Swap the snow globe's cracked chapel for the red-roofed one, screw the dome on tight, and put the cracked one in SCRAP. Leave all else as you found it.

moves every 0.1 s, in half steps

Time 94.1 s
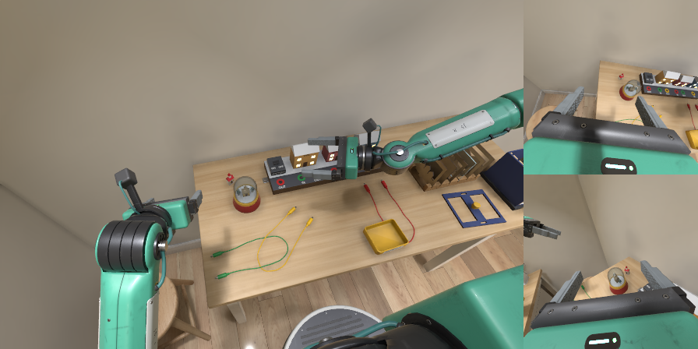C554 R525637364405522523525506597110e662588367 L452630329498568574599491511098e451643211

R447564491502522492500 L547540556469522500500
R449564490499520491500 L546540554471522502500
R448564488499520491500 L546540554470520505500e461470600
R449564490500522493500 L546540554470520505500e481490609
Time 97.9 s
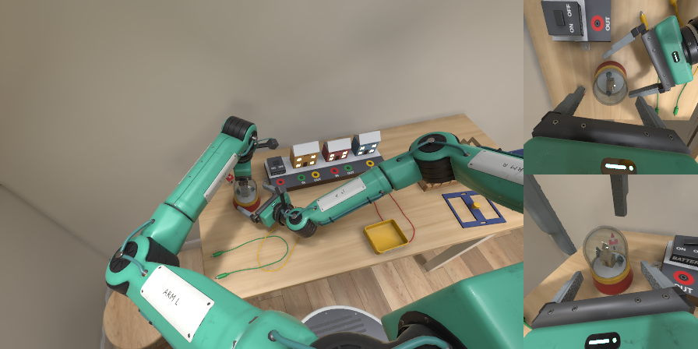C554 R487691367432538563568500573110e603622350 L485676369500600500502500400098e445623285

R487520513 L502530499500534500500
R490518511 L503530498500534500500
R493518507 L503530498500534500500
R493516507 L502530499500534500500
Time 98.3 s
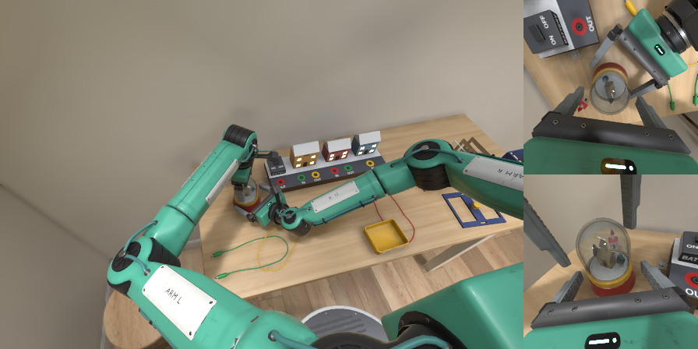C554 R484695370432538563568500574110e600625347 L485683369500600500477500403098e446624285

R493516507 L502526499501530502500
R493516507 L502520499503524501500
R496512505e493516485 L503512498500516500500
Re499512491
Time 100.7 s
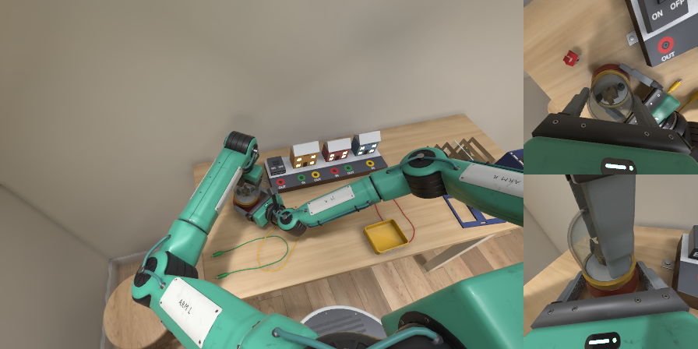C554 R482699371431538562567500574095e599628344 L485688370500600500595500469080e452636283

L502498496499384498500
L502498496499384498500
L504498495499386498500e533536496
L504498495501384497500e521524496
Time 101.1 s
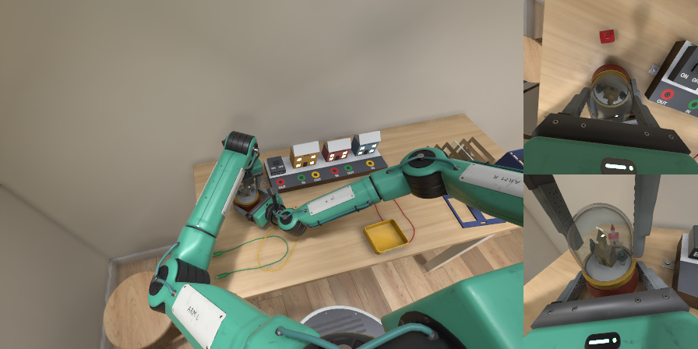C554 R482699371431538562567500574095e599628344 L485688370499600500587501549080e458643281

L504498495502384499500e513514499
L502498496502386499500e504502500
L502498496499384498500e499496503
L502500496499384498500e502500503
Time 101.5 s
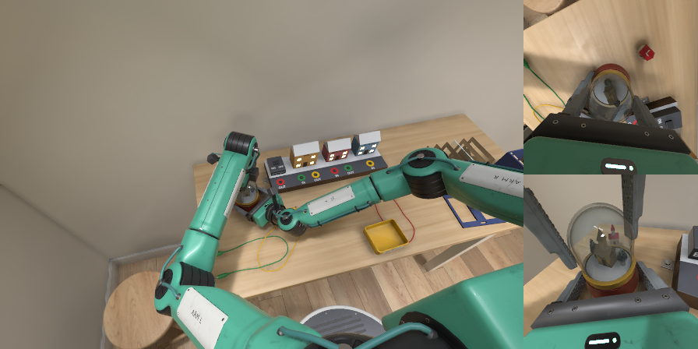C554 R482699371431537562567500574095e599628344 L485688370500600500522500598080e460644281

L502498496500384500500e501500502
L502498496500384500500
L502498496500386500500
L502500496500410500500
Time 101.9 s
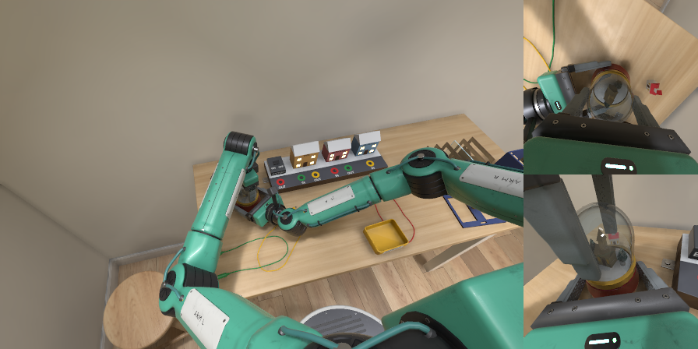C554 R482699371431537562567500574095e599628344 L485688370500600500442500582080e462646281

L502500496500454500500
hold
hold
L502500496500500500512
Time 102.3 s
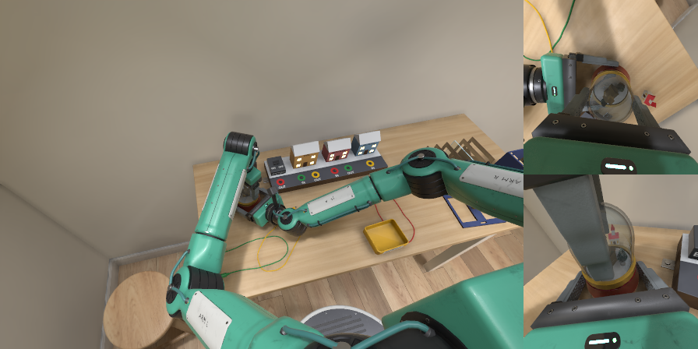C554 R482699371431538562567500574095e599628344 L485688370500600500427500568080e464648281

hold
hold
hold
L502498499500508500500
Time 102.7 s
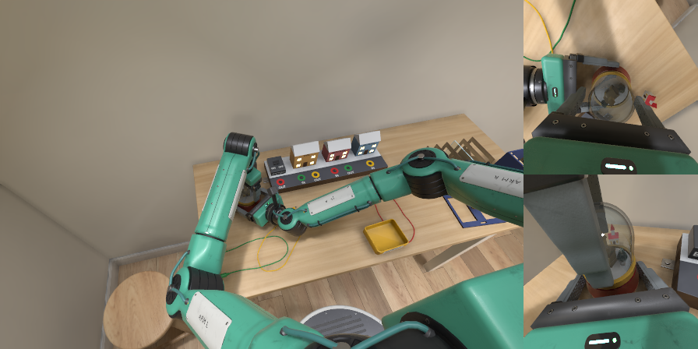C554 R482699372431538562567500574095e599628344 L485688369500600500427500568092e464648280

L503498501500546500500
L503496501501586502500
L502496499501608502500
L502496499500612500500
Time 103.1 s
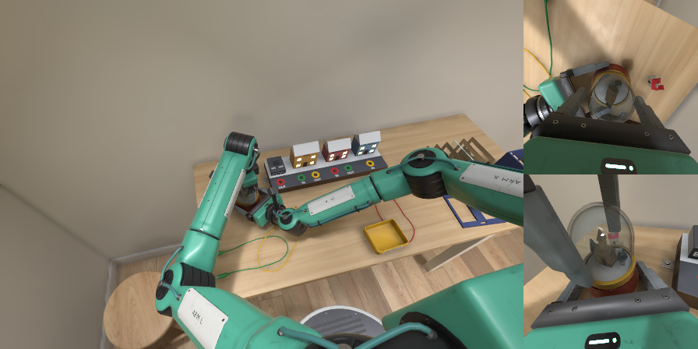C554 R482699372431538562567500574095e599628344 L485688369500600500471500596092e459643281

L503496501500614500500
L502496499500612500500
L502498499500614500500
L502496499500614500500
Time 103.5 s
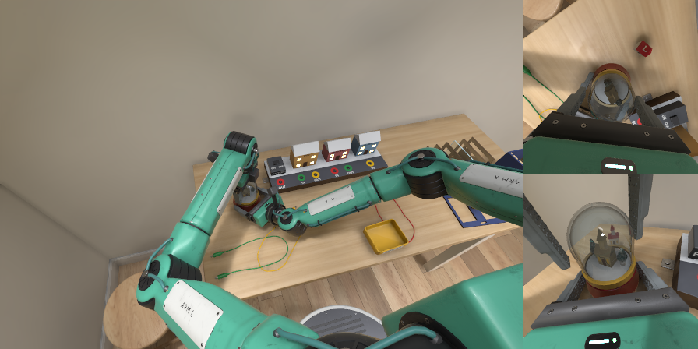C554 R482699372431538562567500574095e599628344 L485688369500600500550500587092e453636282

L502498499501614502500
L502496499501614502500
L503496501500612500500
L503496501500612500500
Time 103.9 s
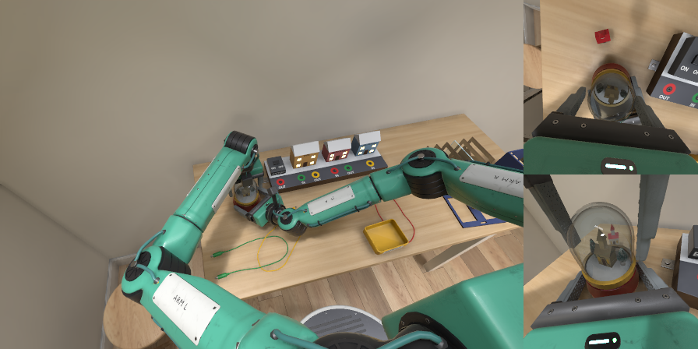C554 R482699372431538562567500574095e599628344 L485688369500600500598500522092e449630284

L503498498500612500500
L502498499500614500500
L502498499500612500500
L502498499501612502500
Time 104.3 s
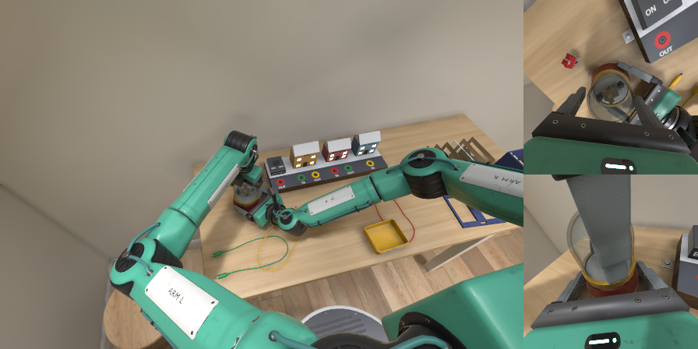C554 R482699372431537562567500574095e599628344 L485688369500600500582500443092e446624285

L504496500501612502500
L502496499500614500500e495486508
L502496499500612500500
L502498499498614501500
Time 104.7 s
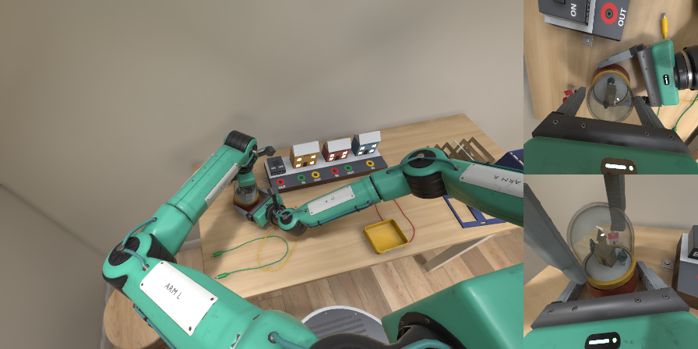C554 R482699372431537562567500574095e599629344 L485688369500600500515500401092e444621286

L502496499499614503500
L504498500500612500500
L503498498500612500500
L502498499500614500500
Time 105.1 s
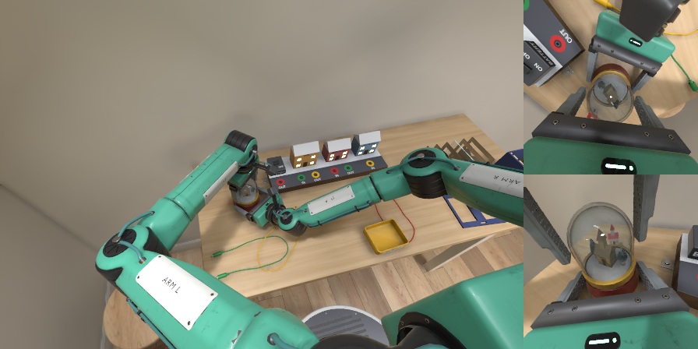C554 R482699372432537562567500574095e599629344 L485688369500600500438500422092e443616288

L502498499501614502500
L502498499501612502500
L502498499499612503500
L502496499498606501500
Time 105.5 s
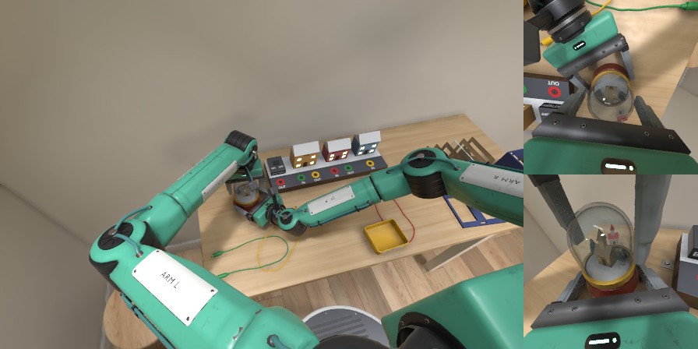C554 R482699372432537562567500574095e599629344 L485688369500600500400500493092e442612289

L502496499500566500500
L502498499500526500500
hold
hold
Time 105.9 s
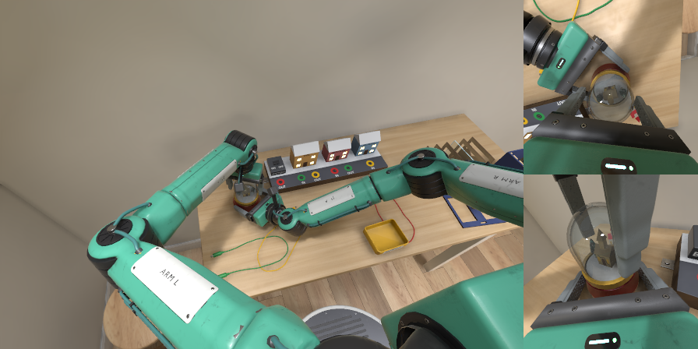C554 R482699372432537562567500574095e599629344 L485688369500600500403500523092e442611290

L503496498500500500480
hold
hold
hold
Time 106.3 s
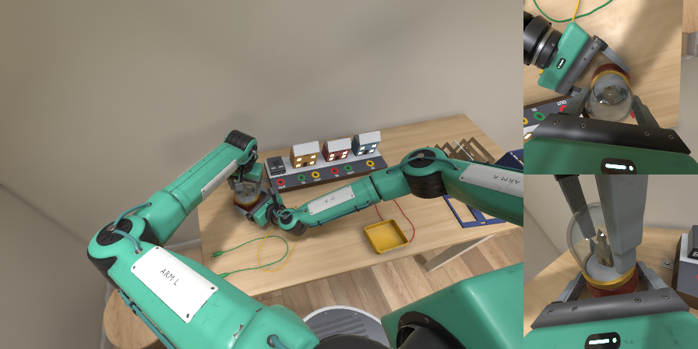C554 R482699372432538563568500574095e599629344 L485688369500600500403500523080e442611290

L503498498500492500500
L503498498500452500500
L502498499500410500500
L502498499500390500500
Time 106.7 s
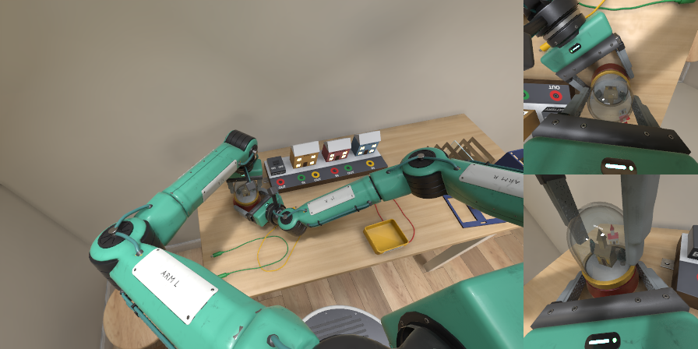C554 R482699372432538563568500574095e599629344 L485688369500600500402500480080e442612289

L502498499500388500500
L502498499502386499500
L502498499502384499500
L501498497502384499500
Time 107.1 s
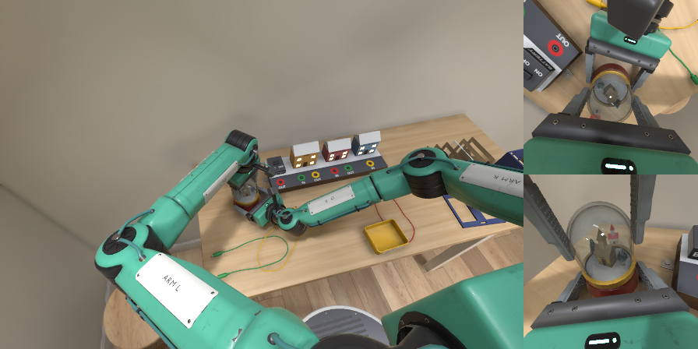C554 R482699372431538562567500574095e599628344 L486688370500600500448500414080e443616288

L501498497502386499500
L501498497502386499500
L501498497502384499500
L501498497502384499500e512528493
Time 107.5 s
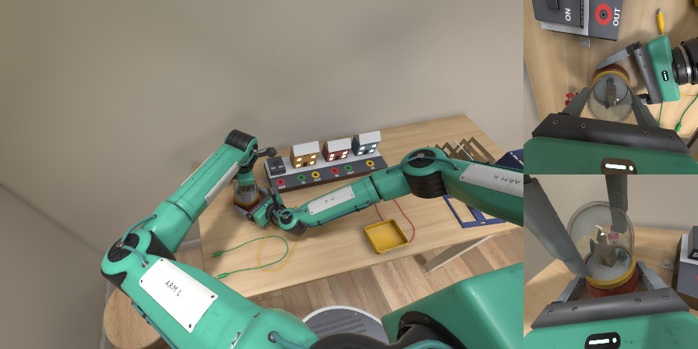C554 R482699372431537562567500574095e599628344 L486688370500600500528500404080e444620287

L501498497502384499500
R503498501500502500500 L501498497500384500500
L502498496500384500500
L501498494500384500500
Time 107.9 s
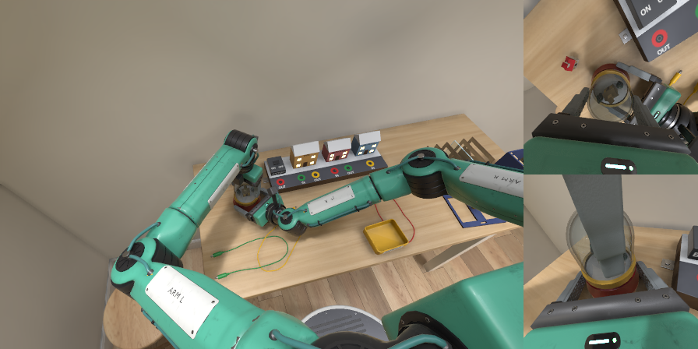C554 R482699372431537563567500574095e599628344 L486687370500600500590500456080e446625285

L501498494500386500500
L501500494500384500500
L502500496500386500500
L501500494499386498500
